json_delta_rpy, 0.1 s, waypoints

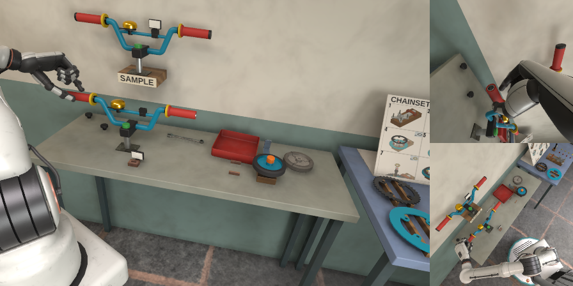R 484 517 985, 45 -50 -74, 88 41 26, 22, tips 21 36 177, 22 97 178, 9 61 104, -14 57 94, -30 56 84. Base. Camera -29 -403 1377, 74 42 -52, 54 -83 10

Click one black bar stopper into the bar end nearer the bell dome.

{"arm": {"position": {"x": -16.4, "y": 24.4, "z": 23.8}, "rotation": {"roll": 7.2, "pitch": 0.6, "yaw": -4.8}, "grip": 0.18, "thumb": {"thumb_x": 0.0, "thumb_y": -2.0, "thumb_z": 0.0}, "index": {"index_x": -1.0, "index_y": 2.0, "index_z": 0.0}, "middle": {"middle_x": 0.2, "middle_y": 0.3, "middle_z": 0.4}, "ring": {"ring_x": -0.1, "ring_y": 0.3, "ring_z": 0.1}, "little": {"little_x": 0.6, "little_y": 0.2, "little_z": -0.1}}, "base": {"forward": 0.0, "left": 0.1, "turn_left": 0.0}}
